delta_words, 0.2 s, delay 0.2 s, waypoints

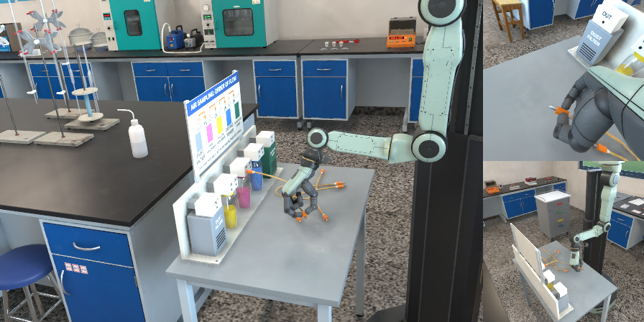R 141 796 1352, 23 94 -27, -97 20 -11, 0, tips 23 42 129, 24 69 131, 8 53 80, -13 50 72. Base. Camera 895, -3 39 92, 100 9 0

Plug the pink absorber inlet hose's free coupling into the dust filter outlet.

R left 49 up 32 near 12 cw 25 tipright 7 close 1t502518490i504482488m500501498r500500499
